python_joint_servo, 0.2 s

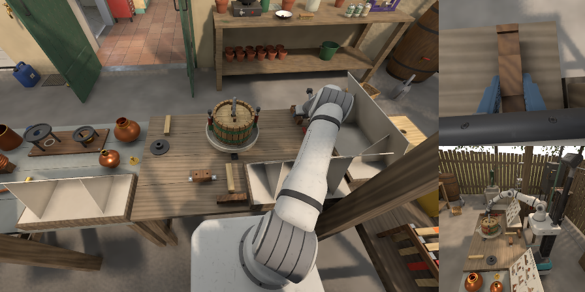R joints 33 73 57 34 29 119, 762 -379 46, 50 1 -87, 1 -100 0, 28. Torso joints 556. Base. Head -5 53. Camera -2 144 819, 60 -5 -80, -8 -100 0
arm.servo_j([0.572, 1.275, 0.987, 0.597, 0.512, 2.083])
arm.gripper.move(0.028)
torso.move(0.556)
base.move(0.000, 0.000, 0.000)
head.move(-0.081, 0.929)

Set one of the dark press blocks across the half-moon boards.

arm.servo_j([0.589, 1.223, 0.971, 0.603, 0.641, 1.956])
arm.gripper.move(0.000)
head.move(-0.084, 0.928)
